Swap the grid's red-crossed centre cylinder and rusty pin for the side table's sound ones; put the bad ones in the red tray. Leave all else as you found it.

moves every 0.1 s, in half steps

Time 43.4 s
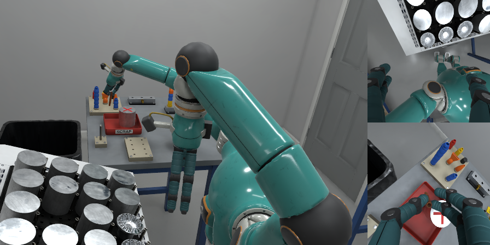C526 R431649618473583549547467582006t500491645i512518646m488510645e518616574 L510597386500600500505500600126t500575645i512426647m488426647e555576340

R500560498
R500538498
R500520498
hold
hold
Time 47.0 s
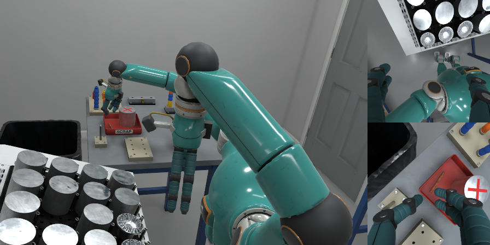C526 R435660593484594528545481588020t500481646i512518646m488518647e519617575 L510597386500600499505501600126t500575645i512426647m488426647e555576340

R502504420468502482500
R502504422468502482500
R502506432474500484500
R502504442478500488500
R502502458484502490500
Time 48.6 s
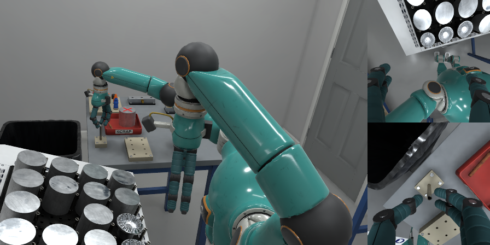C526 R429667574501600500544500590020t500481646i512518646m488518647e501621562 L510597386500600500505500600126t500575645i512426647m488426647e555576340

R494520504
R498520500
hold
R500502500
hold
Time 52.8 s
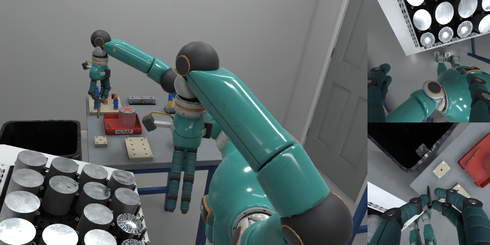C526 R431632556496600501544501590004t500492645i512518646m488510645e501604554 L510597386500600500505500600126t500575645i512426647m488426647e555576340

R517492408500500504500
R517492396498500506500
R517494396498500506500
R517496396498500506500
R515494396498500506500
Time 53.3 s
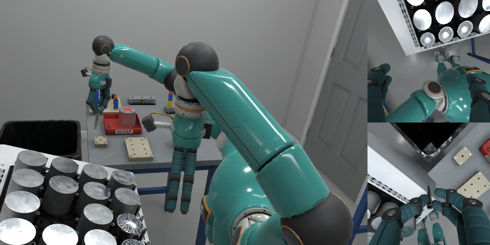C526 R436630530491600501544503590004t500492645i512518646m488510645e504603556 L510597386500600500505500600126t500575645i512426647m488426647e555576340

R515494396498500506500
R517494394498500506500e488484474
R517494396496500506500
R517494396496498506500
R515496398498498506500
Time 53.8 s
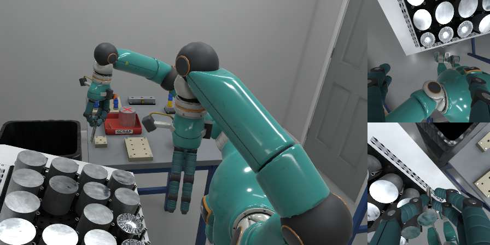C526 R440629501484599500543507590004t500492645i512518646m488510645e500600549 L510597386500600499505501600126t500575645i512426647m488426647e555576340

R517494396498500506500
R517494398498500506500
R517496398496500506500
R517494398496500506500e484482442
R515494398496500504500e486480436
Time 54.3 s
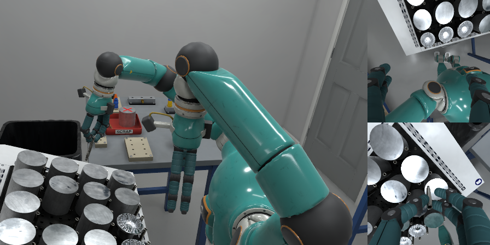C526 R446627470478598497543512590004t500492645i512518646m488510645e494596534 L510597386500600499505501600126t500575645i512426647m488426647e555576340

R515494396496500504500
R517496396496500506500
R517494398496500506500
R517496398496498504500
R513502402496498506500
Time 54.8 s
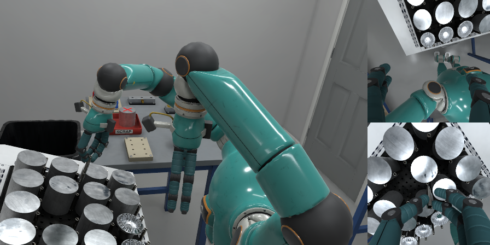C526 R450626441474596494542517589004t500492645i512518646m488510645e491592513 L510597386500600499505501600126t500575645i512426647m488426647e555576340

R508510412496500506500
R498528430506502498500
R488546448516504492500
R480558466520506488500
R476560480518506488500
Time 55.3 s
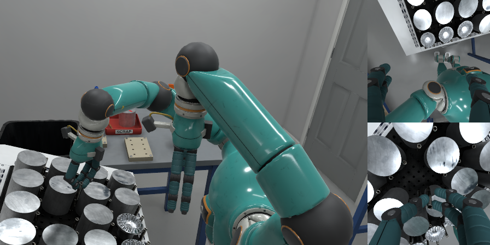C526 R448637426480598506546504589004t500492645i512518646m488510645e490596491 L510597386500600499505501600126t500575645i512426647m488426647e555576340

R480550490514504492500
R486536494512502494500
R488530494510502496500
R488530494508502498500
R488528496506502498500
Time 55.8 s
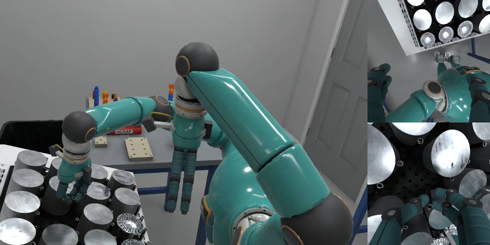C526 R444647424485598516548493588004t500492645i512518646m488510645e491603478 L510597386500600500505500600126t500575645i512426647m488426647e555576340

R490524498504500498500
R496514498504500498500
hold
R500498498
hold
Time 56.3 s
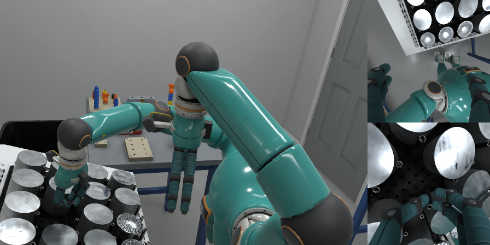C526 R443649424486597518548491587004t500492645i512518646m488510645e491606475 L510597386500600500505500600126t500575645i512426647m488426647e555576340

hold
R498508502500502494500
R496516502500502488500
R496514500500502490500
R498508500
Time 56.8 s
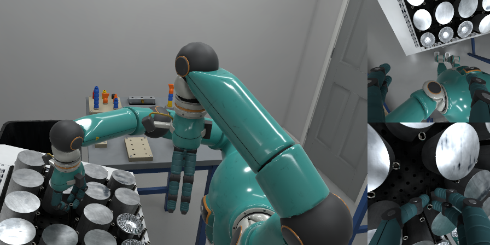C526 R442652424493598518548488587004t500492645i512518646m488510645e492609471 L510597386500600500505500600126t500575645i512426647m488426647e555576340

R498506500
R498506500
hold
R500502500
hold
hold
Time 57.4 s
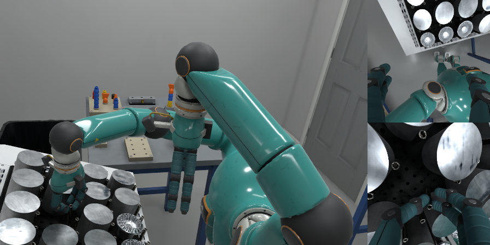C526 R442653424492598518548488587004t500492645i512518646m488510645e492609471 L510597386500600500505500600126t500575645i512426647m488426647e555576340

R498502498
R496500496
R496500494
R496500494
R500498498498498502500
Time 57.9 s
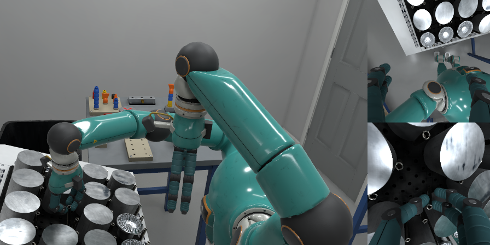C526 R441653423493598518548488587004t500492645i512518646m488510645e493610468 L510597386500600500505500600126t500575645i512426647m488426647e555576340

R502498502494498504500
R504500510488498506500
R506500514484496510500
R508502516482496510500
R510504518480496510500
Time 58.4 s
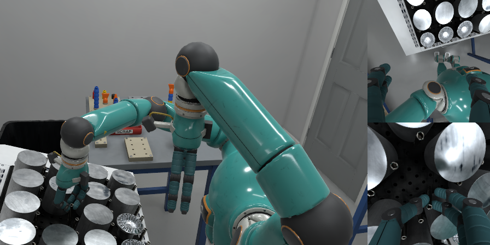C526 R443653425485599507546501589004t500493645i512518646m488510645e487606486 L510597386500600500505500600126t500575645i512426647m488426647e555576339

R510504518482496510500
R508504516484496508500
R506504512488496506500
R504504508492498504500
R504502504
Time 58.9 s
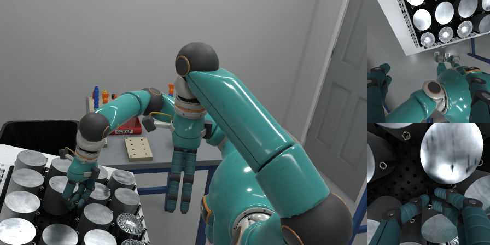C526 R444654429477597493543516589004t500493645i512518646m488510645e484606502 L510597386500600500505500600126t500575645i512426647m488426647e555576339

R502500500498500500500e502494504
hold
hold
R498504502
R496510502
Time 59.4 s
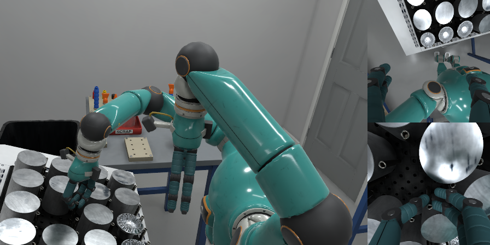C526 R445654429477597492543517589004t500493645i512518646m488510645e485605503 L510597386500600500505500600126t500575645i512426647m488426647e555576340

R494516500
R494516498
hold
R498506500
hold
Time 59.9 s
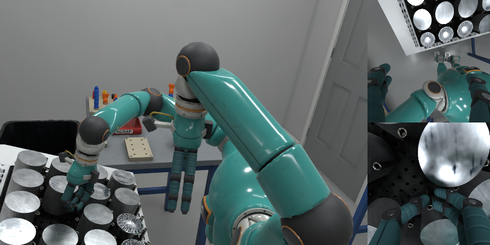C526 R444657429477597492542517589004t500493644i512518646m488511645e484607503 L510597386500600500505500600126t500575645i512426647m488426647e555576340

hold
Rt500499501m500494498
Rt500499500m500499500
Rt500499500i500502500m500501500
R500502500t500498499i500503500m500503500
R502490502t500497500i500505500m500504500
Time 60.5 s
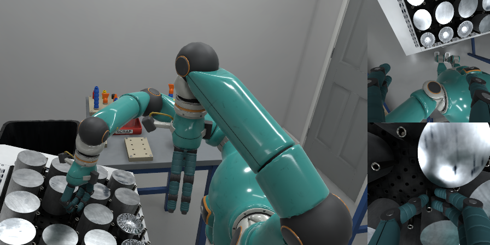C526 R444657429477597492543517589007t500491645i512518646m488512645e484607503 L510597386500600500505500600126t500575645i512426647m488426647e555576340

R506478502t500497500
R510468504i500504500
R512466504t500495500i500501500
R506476502t500494500i500498500m500501501
R502492500i500495500m500502501
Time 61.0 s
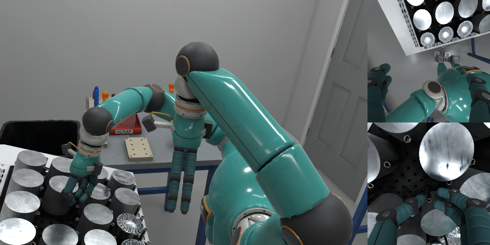C526 R446650430477597492543517589017t500485645i512522646m488515645e485603503 L510597386500600500505500600126t500575645i512426647m488426647e555576340

hold
Rt500499501
R502498500t500494501i500504501m500506501
R506482500t500486500i500513500m500514500
R510464506t500478500i500521500m500522500
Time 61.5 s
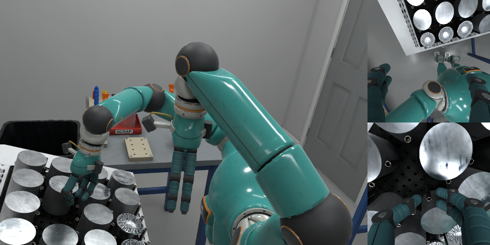C526 R446649430478597492543517589029t500476646i512523647m488522647e486603503 L510597386500600500505500600126t500575645i512426647m488426647e555576340

R516456528500502500500t500475500i500525500m500526500
R520460552502506500500t500473500i500527500m500527500
R520476578504516500500t500479500i500522500m500522500
R521492594506526502500i500513499
R519502604506528502500
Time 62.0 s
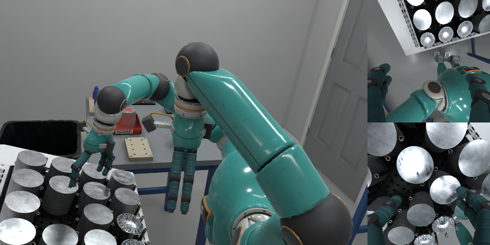C526 R451641446476597497553515584098t500442646i512557647m488557647e489597517 L510597386500600500505500600126t500575645i512426647m488426647e555576340

R517504606506526500500e524490584
R515506608506522500500
R513506606504520500500
R513506606504520500500
R511504606506520500500
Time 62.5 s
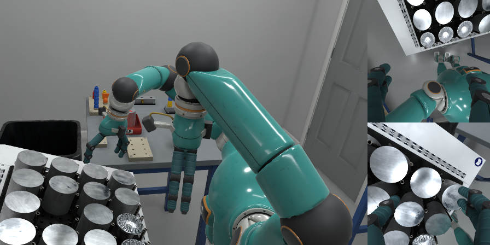C526 R455642476475597506569513571101t500440646i512559646m488559647e497597541 L510597386500600500505500600126t500575645i512426647m488426647e555577340

R511506608506520498500
R511506608504520498500e544508568
R509504608504520498500e550506566
R509504606506518498500e548510560
R509504606506516498500e550514556
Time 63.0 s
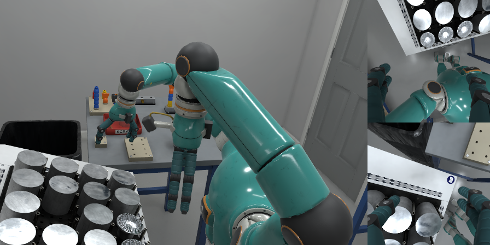C526 R458643506478596515581510557101t500440646i512559646m488559647e509600560 L510597386500600500505500600126t500575645i512426647m488426647e555576340

R509504606504516500500e552516552
R509506608504518500500e554518550
R513504606504518498500e554514544
R519504606506518498500
R527504604506518500500
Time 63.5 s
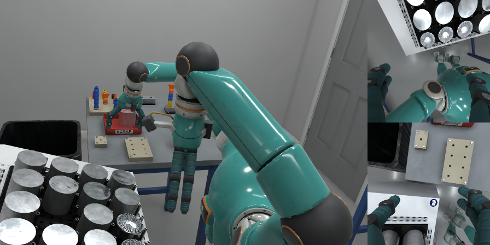C526 R461645536482596522590507544101t500440646i512559646m488559647e525604574 L510597386500600500505500600126t500575645i512426647m488426647e555576340

R537504600504520500500
R545504596504522498500
R554504590504520498500
R564504584504516496500
R574504576504516496500
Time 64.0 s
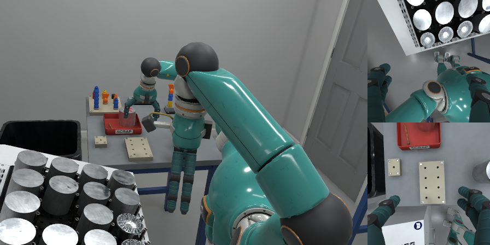C526 R475646562488595527596505527101t500440646i512559646m488559647e544610583 L510597386500600500505500600126t500575645i512426647m488426647e555576340

R580504568504518498500
R588504560504518498500
R594504553504516496500e584528508
R594504549502516496500e586528502
R594506547502518496500e594518493
